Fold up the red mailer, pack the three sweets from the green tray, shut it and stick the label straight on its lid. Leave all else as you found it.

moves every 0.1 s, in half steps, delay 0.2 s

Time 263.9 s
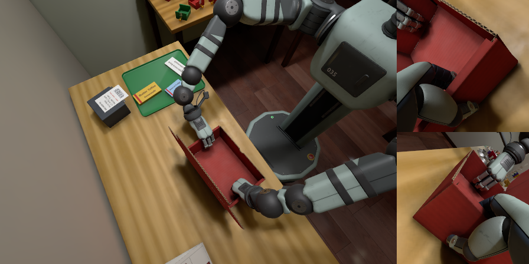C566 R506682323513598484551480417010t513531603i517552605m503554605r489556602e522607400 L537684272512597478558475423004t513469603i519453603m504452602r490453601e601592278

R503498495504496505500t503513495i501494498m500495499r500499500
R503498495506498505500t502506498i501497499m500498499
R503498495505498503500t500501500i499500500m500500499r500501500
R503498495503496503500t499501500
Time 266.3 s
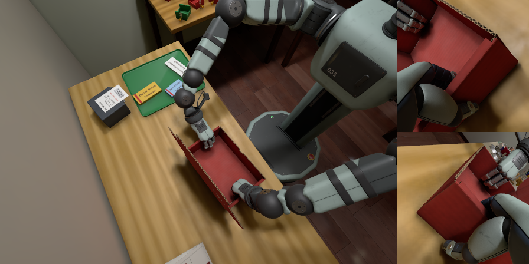C566 R505683322508599490555487417019t513521604i518552605m503552605r489552602e523605396 L537685272512597477558474423004t513469603i519453603m504452602r490453601e601592278

R500492500489508493500i500496500m500501500r500499499
R500494500492506494500i500496500m500501500r500500499
R500496500i500496500
Rt500507499i500496499m500497499r500498499
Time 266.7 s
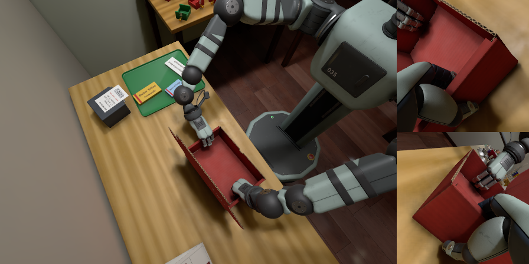C566 R506682322513598482550478416017t513521604i518548605m503551605r489552603e522607401 L537684272512597477558474423004t513469603i519453603m504452602r490453601e601592278

R499498498500500500500t501519495i499490496m500493498r501496499
Rt503531487i499483491m500490496r501495498
R500500500t504532484i499480489m501489495r501494498
R500500500502500501500t503524488i500483491m501491496 L509518495501498498500t504470483i498513494m499506498r500502499
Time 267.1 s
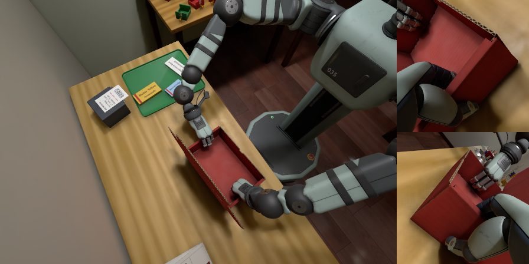C566 R506682322513597482550478416006t513529602i517546605m503549605r489551602e522607401 L537684272512597477558475423004t513469603i519453603m504452602r490453601e601592278

R499500498506500505500t504523490i502482492m501490496 L507516496504498501500t504472485i498512495m499505499r500502500
R501502496508500506500t504520491i501483492m500491496r500496498 L507512494507498502500t502485494i499506498m500503499r500501500
R501504498509500508500t503519492i500485493 L507510494507498504500t500499500i500501500m501500500r500501500
R501506498509502508500i500486494m500493497r500497499 L504506493509496503500t500501500i501500500r500500499
